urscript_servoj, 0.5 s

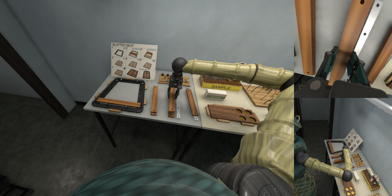R joints 107 72 71 121 93 85 -103, 605 -376 62, 0 0 -100, -48 -88 0, 38. Torso joints 561. Base. Head -18 45. Camera 127 -27 592, 67 -22 -71, -31 -95 0
servoj([1.8642, 1.2615, 1.2429, 2.1138, 1.6211, 1.4809, -1.8047])
rq_move(168)
set_torso([0.561])
set_base([0.000, 0.000, 0.0000])
set_head([-0.3158, 0.7851])

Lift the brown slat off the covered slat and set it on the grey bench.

servoj([1.8351, 1.1485, 1.2582, 2.0919, 1.6292, 1.4562, -1.6987])
rq_move(190)
set_base([0.000, 0.000, -0.0006])
set_head([-0.3137, 0.7850])
